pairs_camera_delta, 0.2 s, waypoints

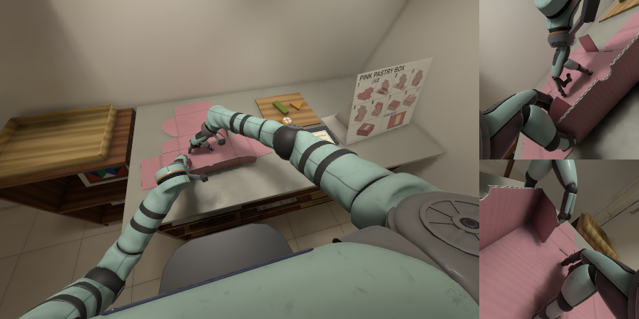R -174 -38 715, -3 53 85, -99 12 -11, 62, tips 13 -12 103, 13 89 103, 5 37 62. L -205 40 621, -6 42 91, 31 87 -38, 43, tips 13 -12 105, 18 -70 105, 3 -66 105. Base. Head -14 53. Camera 1398, 2 -53 -85

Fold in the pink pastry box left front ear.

R: position x=+2 y=+9 z=+12 rotation rx=-0.3 ry=-0.3 rz=+0.1 grip=-14 thumb thumb_x=+0 thumb_y=+22 thumb_z=+4 index index_x=+1 index_y=-16 index_z=+4 middle middle_x=+0 middle_y=-1 middle_z=+0 | L: position x=-23 y=+5 z=-1 rotation rx=-0.1 ry=-0.3 rz=-0.1 grip=+3 thumb thumb_x=-1 thumb_y=+4 thumb_z=+0 index index_x=+0 index_y=+2 index_z=+0 middle middle_x=+0 middle_y=-2 middle_z=+0 | base forward=+0 left=+0 turn_left=+0.0 | head pan=+0.5 tilt=-0.1
